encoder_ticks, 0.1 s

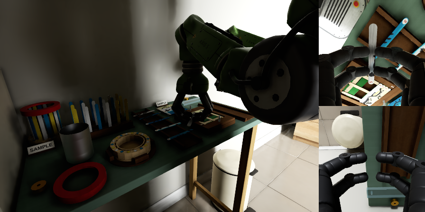R joints 8 -15 53 72 123 144 24, 466 -248 70, 0 0 -100, -2 100 0, 12, tips 18 -14 131, 18 14 130, -18 14 131, -18 -14 130. L joints -20 -41 58 94 59 -146 -66, 331 105 65, -2 -1 -100, 81 59 -2, 6, tips 18 11 130, 18 -11 130, -18 -11 130, -18 11 131. Torso joints 713. Base. Camera -18 440 280, 81 -50 -33, -54 -84 -4
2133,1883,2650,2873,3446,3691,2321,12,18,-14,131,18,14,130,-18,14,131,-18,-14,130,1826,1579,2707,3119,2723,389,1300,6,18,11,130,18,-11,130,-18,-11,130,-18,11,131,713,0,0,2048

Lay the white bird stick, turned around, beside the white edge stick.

2134,1882,2651,2873,3446,3692,2320,12,18,-14,130,18,13,130,-18,14,130,-18,-14,130,1808,1578,2756,3058,2705,427,1492,0,18,9,129,18,-7,128,-18,-6,128,-18,6,128,713,0,0,2048
